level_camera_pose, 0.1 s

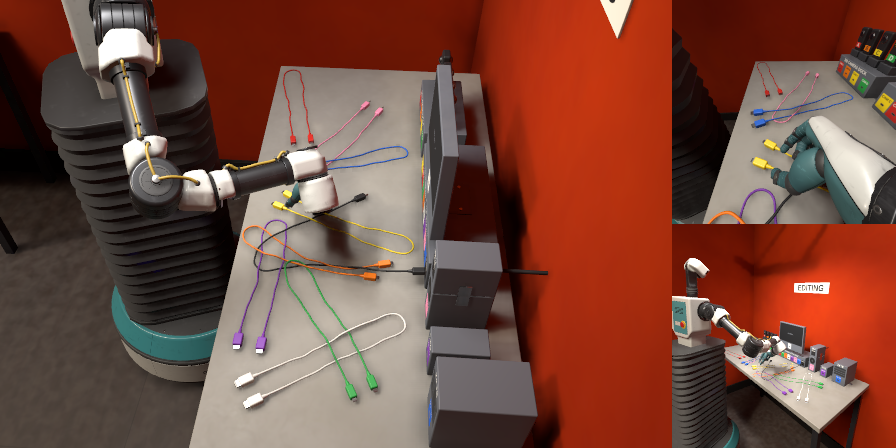R -101 1031 1042, -51 82 25, 44 0 90, 14, tips 15 26 124, 15 68 125, 6 43 74, -10 40 66, -22 39 59. Base. Camera 1089, 0 73 68, 100 0 0
R475758511449582525544500590014t500500500i500500500m500500500r500500500l500500500 B500500500

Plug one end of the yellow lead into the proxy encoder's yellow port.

R474759511449582525544500590014m500500499l501500499
